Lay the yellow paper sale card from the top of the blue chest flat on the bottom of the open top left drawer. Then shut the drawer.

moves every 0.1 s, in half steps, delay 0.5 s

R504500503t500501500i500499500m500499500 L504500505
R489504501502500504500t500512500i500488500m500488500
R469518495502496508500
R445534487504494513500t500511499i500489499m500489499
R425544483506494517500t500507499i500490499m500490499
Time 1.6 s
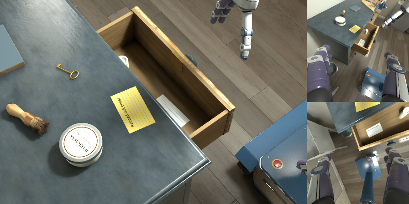C559 R544725431483594469469525592126t500425646i512574647m488574647e615634499 L578707356434558548550486586126t500575645i512426647m488426647e682641376

R417552480505492520500t500506500i500489500m500489500
R413554482506492522500t500506500i500488500m500488500
R415552481507492523500t500506500i500489500m500489500
R415552481507492523500t500507500i500495500m500495500
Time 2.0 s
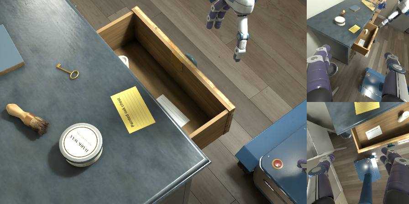C559 R537729430479593471466521591108t500437646i512561647m488561647e610636495 L578707356434559547550486586126t500575645i512426647m488426647e682641376

R418552482506492522500t500508500i500496500m500496500
R415554481507492523500t500509500
R413554482505492524500t500501500i500495500m500495500
R416552483504494522500t500513500i500485499m500485499
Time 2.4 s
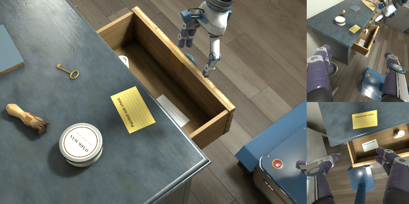C559 R518740425468591473458512590087t500444646i512548647m488548647e597643485 L578707356434559547550486586126t500575645i512426647m488426647e682641376

R430544487505494520500t500502500i500499500m500499500
R448532489503494516500t500512499i500493500m500493500 L505496502
R471518496503498512500t500497499i500507500m500507500
R490506503501500506500t500497500i500505500m500505500
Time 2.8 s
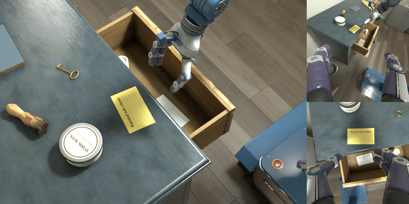C559 R500752420457587475451501587075t500453646i512545647m488545647e585655476 L578707356434559547550486586126t500575645i512426647m488426647e682641376

R502498504
hold
hold
hold
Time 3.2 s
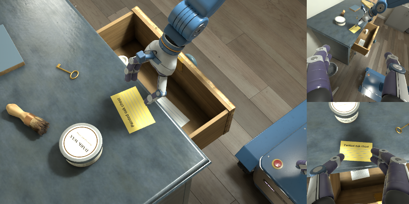C559 R487760417449583476448493585060t500461645i512538647m488538647e578665471 L578707356434559547550486586126t500575645i512426647m488426647e682641376

hold
R505496506
hold
hold
hold
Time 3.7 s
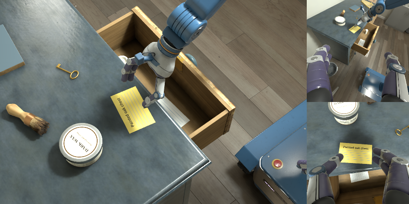C559 R487760416449582475448493585071t500455646i512543646m488543646e578666471 L578707356434559548550486586126t500575645i512426647m488426647e682641376

R501498506
R485506496
R468516484502502499500
R456532473504502498500
R459552471505500493500
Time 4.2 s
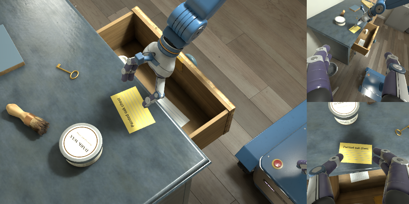C559 R487760416449582475448493585071t500455646i512543646m488543646e578666471 L578707356434559548550486586126t500575645i512426647m488426647e682641376

R475568481505500491500
R493566495504500494500
R512564507
R526558516
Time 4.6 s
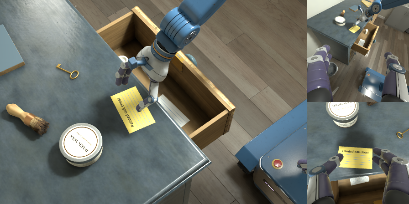C559 R480763413449583477448493585071t500455646i512543646m488543646e575674467 L578707356434559547550486586126t500575645i512426647m488426647e682641376

R535544521
R541540525
R548532526505496493500t500499500
R553526528505490493500
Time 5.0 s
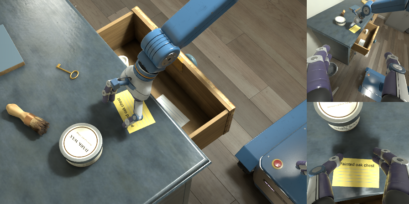C559 R473774407452585478448493585071t500455646i512543646m488543646e570691462 L578707356434559548550486586126t500575645i512426647m488426647e682641376

R558518532504486494500
R560512533505482496500
R559508534506482495500
R556508533505482493500
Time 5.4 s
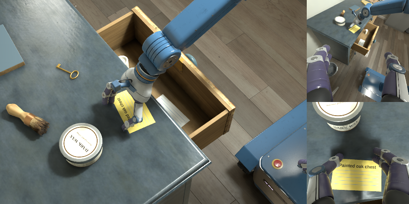C559 R473774407450584477448493585071t500456646i512543646m488544646e570691462 L578707356434559547550486586126t500575645i512426647m488426647e682641376

R546510527504486494500t500499500
R535508521505488496500
R519508515
hold
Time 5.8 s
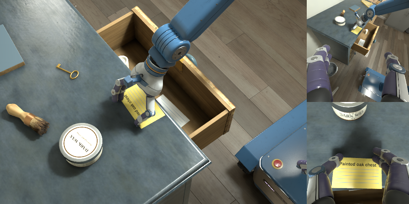C559 R483774412455584471437493578072t500455645i512543646m488544646e572679467 L578707356434559548550486586126t500575645i512426647m488426647e682641376

R505508506502498499500
hold
hold
hold
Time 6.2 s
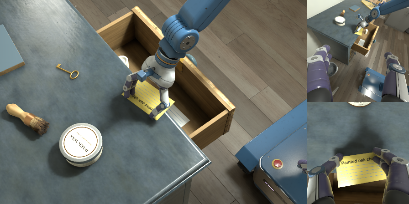C559 R489774415459586469431493572072t500455645i512543646m488544646e573674470 L578707356434559548550486586126t500575645i512426647m488426647e682641376

R503494507
R503482505m500499501
R490474498502498499500
R482476491500496500500
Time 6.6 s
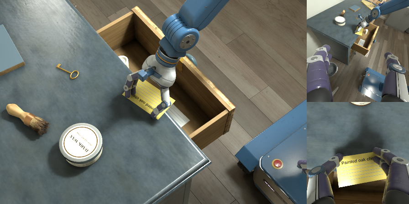C559 R490774415459586469431493572072t500455645i512543646m488544646e573674470 L578707356434559548550486586126t500575645i512426647m488426647e682641376

R478492486500494500500t500501500
R481512487
R488526494500498500500m500500499
R499528503
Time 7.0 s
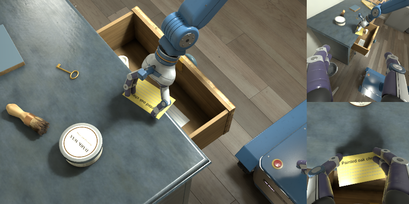C559 R489771415460586469430493571073t500454645i512543646m488544647e574673471 L578707356434559548550486586126t500575645i512426647m488426647e682641376

R509516509
R517508516m500501500
R518508524
R517508532
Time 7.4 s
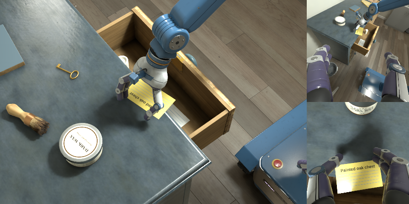C559 R484773411462587468428493569072t500455645i512543646m488543647e571679468 L578707356434559547550486586126t500575645i512426647m488426647e682641376

R518508533
R517508532m500500501
hold
R506508513
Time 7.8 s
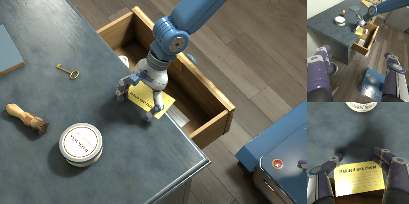C559 R485774412461586467428494569072t500455645i512543646m488544646e571679469 L579707356434558548550486586126t500575645i512426647m488426647e682641376

R503508507502500499500
hold
R503504507t500506500i500494500m500494500
R503484507496496497500t500512500i500488500m500488500
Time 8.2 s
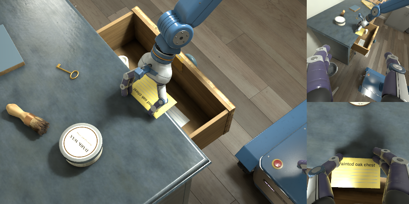C559 R488774417461586467428494569072t500455645i512543646m488544646e572675473 L578707356434559548550486586126t500575645i512426647m488426647e682641376

R505462511488494493500t500512500i500488500
R518456527472496478500t500512500i500488500m500488500
R537468544457502465500t500508500i500493500m500492500
R544482550449512463500t500513497i500490498m500490498
R544494550448524461500t500504500i500496500m500496500
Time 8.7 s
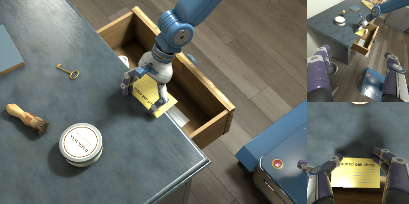C559 R488773417462586466427494568063t500459645i512539647m488540647e572674474 L578707356434559548550486586126t500575645i512426647m488426647e682641376

R540500547450536462500t500507499i500494499m500494499
R537500540458542463500t500517494i500486496m500485496
R534500534461548465500t500504499i500497499m500496499
R531504532464550466500t500495502i500503501m500502501
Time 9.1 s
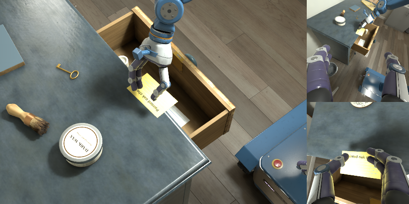C559 R494767423478580444430527566038t500472645i512527646m488528647e569671490 L578707356434559548550486586126t500575645i512426647m488426647e682641376

R527512529465552468500
R523520524463552469500i500505502m500505502
R515530517465552473500
R507536510468552475500
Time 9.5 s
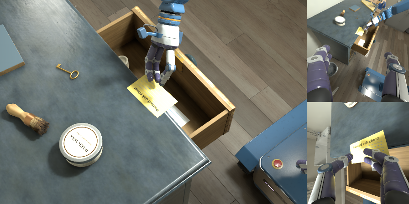C559 R501766429480566427458561567017t500484642i512518644m488518644e568672504 L578707356434559548550486586126t500575645i512426647m488426647e682641376

R497534499473550480500
R490528489480542485500
R482516482488530493500
R480502481495518498500
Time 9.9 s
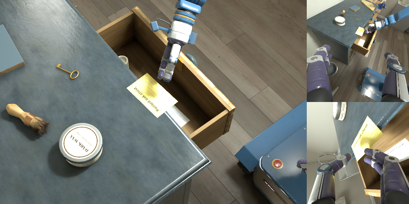C559 R506770433464550421502585553031t500476645i512524646m488523647e568677517 L578707356434559548550486586126t500575645i512426647m488426647e682641376

R486496489
R498496501501504502500
hold
hold
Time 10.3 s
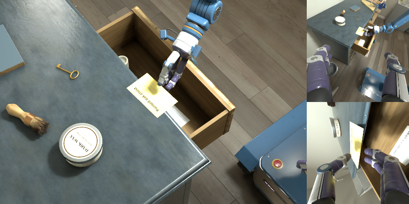C559 R503777431446543427526590535032t500475645i512524647m488524647e564679505 L578707356434559547550486586126t500575645i512426647m488426647e682641376

hold
hold
R502498508
hold
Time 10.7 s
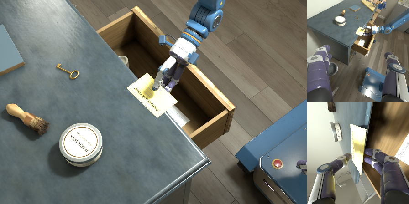C559 R501776429443543429526591533032t500475645i512524647m488524647e564679500 L578707356434559548550486586126t500575645i512426647m488426647e682641376

hold
R503498507
hold
hold
Rt500505500i500495500m500495500
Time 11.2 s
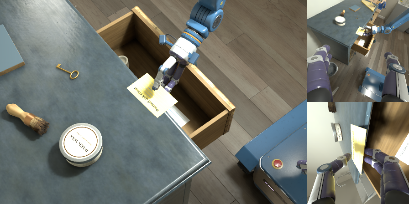C559 R501776429443543430526590534032t500475645i512524647m488524647e564679501 L578707356434559548550486586126t500575645i512426647m488426647e682641376

hold
Rt500505500i500495500m500495500
Rt500505500i500495500m500495500
Rt500505500i500495500m500495500
Rt500505500i500495500m500495500
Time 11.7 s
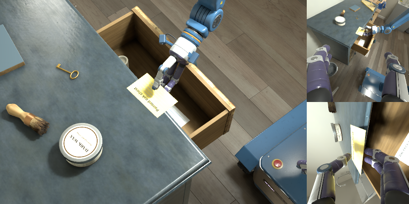C559 R501777429443543429526590533032t500475645i512524647m488524647e564679501 L578707356434559548550486586126t500575645i512426647m488426647e682641376

Rt500505500i500495500m500494500
Rt500505500i500495500m500495500
Rt500505500i500495500m500494500
Rt500505500i500495500m500494500
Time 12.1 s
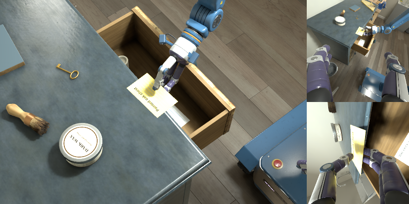C559 R501777429443543429526590533017t500483645i512517647m488517647e564679501 L578707356434559548550486586126t500575645i512426647m488426647e682641376

Rt500505500i500495500m500494500
Rt500505500i500495500m500495500
R506490508t500501499i500499499m500498499
R511474513501500497500t500504498i500498499m500497498
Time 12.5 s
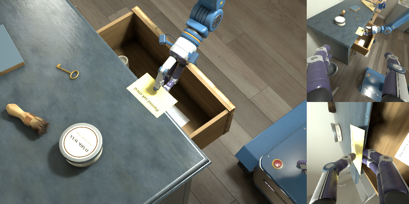C559 R501777429443543429526590534006t500489645i512512647m488511647e564679501 L578707356434559548550486586126t500575645i512426647m488426647e682641376

R520466519502502490500t500507496i500495497m500494497
R531470527504502480500t500508496i500494497m500494497
R541478534506502471500
R543486535508504465500
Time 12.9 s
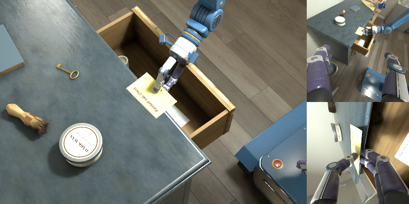C559 R501776429443543429526590534000t500492646i512508647m488507648e565679501 L578707356434559548550486586126t500575645i512426647m488426647e682641376

R540490532509502467500t500507497i500495498m500494498
R533494526508500474500
R525496519506500486500
R518498514
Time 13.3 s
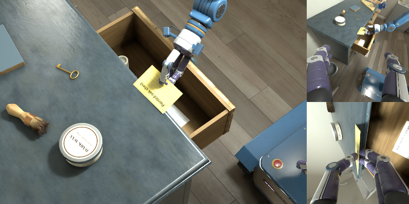C559 R507771433449551431538585535000t500493645i512507646m488506646e568673513 L578707356434559548550486586126t500575645i512426647m488426647e682641376

R515498508504498503500
R513498509
hold
hold
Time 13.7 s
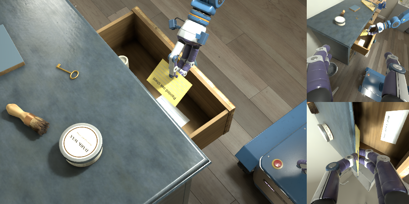C559 R512770436460563434556574537000t500493645i512507646m488506647e572671521 L578707356434559548550486586126t500575645i512426647m488426647e682641376

hold
hold
R512498507
hold
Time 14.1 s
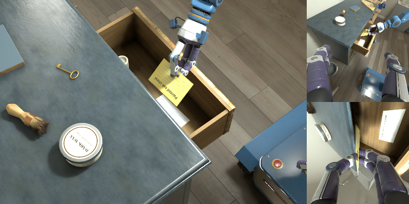C559 R512770436461564434555574539000t500493645i512507646m488506647e572671521 L578707356434559548550486586126t500575645i512426647m488426647e682641376

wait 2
R515522504509498500500
R516550497517498498500
R512572488522498496500
R506582480522500496500
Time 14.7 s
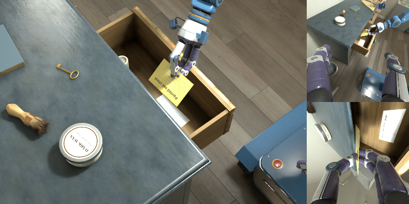C559 R513770436461564434555574539000t500493645i512507646m488506647e572671521 L578707356434559548550486586126t500575645i512426647m488426647e682641376

R491584473515504499500
R477578471506506504500
R465572468501508506500
R459566466495510509500
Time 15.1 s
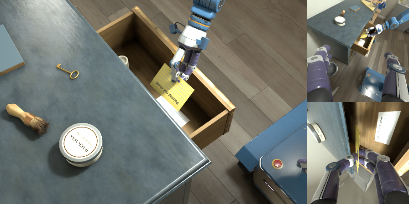C559 R513777435463569438556570545000t500493645i512507646m488506647e570670514 L578707356434559547550486586126t500575645i512426647m488426647e682641376

R457564465493510508500
R458562467493508508500
R467548474496506506500
R481534483
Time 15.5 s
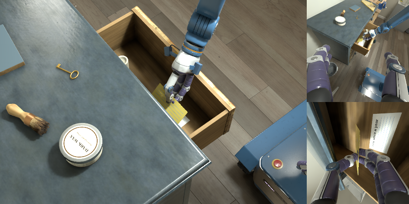C559 R507797427462575446557565550000t500493645i512507646m488506647e565681485 L578707356434559547550486586126t500575645i512426647m488426647e682641376

R494524496502502499500
R507520505503500496500
R511510508503502496500
hold
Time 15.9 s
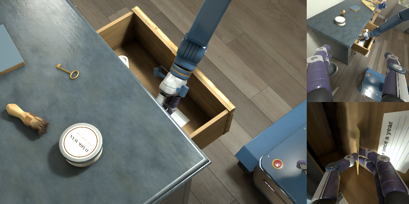C559 R497810419456571446557569545000t500493645i512507646m488506647e563697473 L578707355434559547550486586126t500575645i512426647m488426647e682641376

Ri500496499m500493497
hold
hold
hold
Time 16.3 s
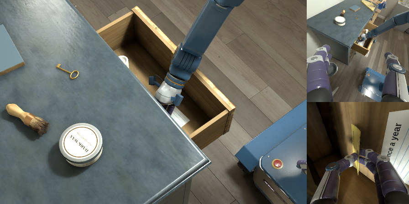C559 R495815418457573447558567545000t500493645i512507646m488506647e563702471 L578707356434559547550486586126t500575645i512426647m488426647e682641376

Rt500504498i500498499m500497498
Rt500501500i500500499m500500501
Rt500498500i500502500m500502500
Rt500496500i500504500m500504500
